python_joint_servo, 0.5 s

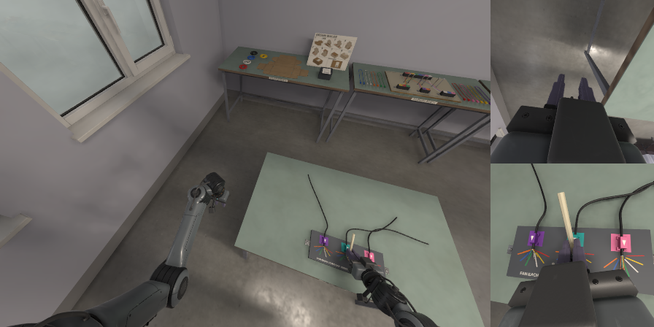R joints 19 68 -68 96 3 -17 71, 478 -380 53, 69 16 -71, 22 -98 -1, 8. L joints 13 -2 11 84 -35 -98 26, 499 253 67, 0 0 -100, 1 -100 0, 30. Torso joints 543. Base. Camera 229 24 866, 55 19 -81, 33 -94 0
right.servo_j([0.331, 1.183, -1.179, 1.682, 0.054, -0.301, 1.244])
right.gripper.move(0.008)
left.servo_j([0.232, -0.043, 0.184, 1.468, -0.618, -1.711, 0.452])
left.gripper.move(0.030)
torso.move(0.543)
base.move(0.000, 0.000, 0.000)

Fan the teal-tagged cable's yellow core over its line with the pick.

right.servo_j([0.439, 1.189, -1.203, 1.520, -0.145, 0.100, 1.008])
right.gripper.move(0.000)
left.servo_j([0.233, -0.043, 0.183, 1.467, -0.618, -1.711, 0.453])
